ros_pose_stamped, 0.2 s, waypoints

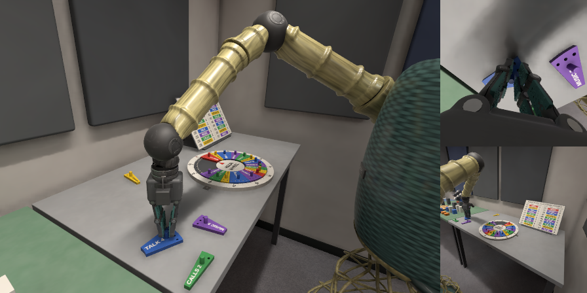R 650 263 25, 0 1 -100, -88 -48 0, 14. Camera 353 644 417, 36 -87 -33, -92 -40 5
pose: {position: {x: 0.6505, y: 0.2632, z: 0.0252}, orientation: {x: -0.860, y: 0.511, z: 0.003, w: 0.002}}
gripper: {position: 0.0138}

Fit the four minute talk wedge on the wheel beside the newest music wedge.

pose: {position: {x: 0.6504, y: 0.2632, z: 0.0253}, orientation: {x: -0.860, y: 0.511, z: 0.003, w: 0.002}}
gripper: {position: 0.0000}
